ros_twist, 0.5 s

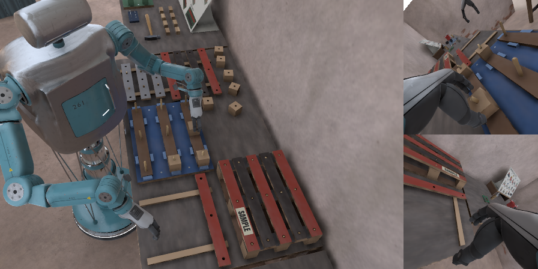R 581 -160 149, 0 0 -100, 98 20 0, 82, tips 15 -2 125, 21 95 126, 4 95 126. L 357 355 91, 1 1 -100, -81 59 0, 64, tips 15 -6 125, 22 -85 126, 4 -85 126. Base. Camera 988 -410 1245, -38 50 -78, 76 65 5

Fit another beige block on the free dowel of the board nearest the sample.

right_twist: {linear: {x: 0.000, y: 0.000, z: 0.000}, angular: {x: 0.00, y: 0.00, z: 0.00}}
right_gripper: {position: 0.082}
right_thumb: {thumb_x: 0.000, thumb_y: 0.000, thumb_z: 0.000}
right_index: {index_x: 0.000, index_y: 0.000, index_z: 0.000}
right_middle: {middle_x: 0.000, middle_y: 0.000, middle_z: 0.000}
left_twist: {linear: {x: 0.043, y: 0.180, z: 0.028}, angular: {x: 0.00, y: 0.00, z: 0.45}}
left_gripper: {position: 0.070}
left_thumb: {thumb_x: 0.000, thumb_y: 0.000, thumb_z: 0.000}
left_index: {index_x: 0.000, index_y: 0.000, index_z: 0.000}
left_middle: {middle_x: 0.000, middle_y: 0.000, middle_z: 0.000}
cmd_vel: {linear: {x: 0.000, y: 0.000}, angular: {z: 0.000}}
